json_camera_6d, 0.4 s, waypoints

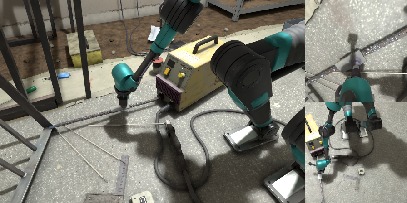R -124 20 820, -10 63 77, 99 3 10, 40. Camera 623, -1 -73 -69
{"arm": {"position": [-0.124, 0.020, 0.820], "rotation": [-0.037, -0.776, 0.629, 0.994, 0.034, 0.101], "gripper": 0.040}}

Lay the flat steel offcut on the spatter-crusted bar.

{"arm": {"position": [-0.113, -0.037, 0.763], "rotation": [0.012, -0.827, 0.562, 0.880, 0.275, 0.387], "gripper": 0.040}}
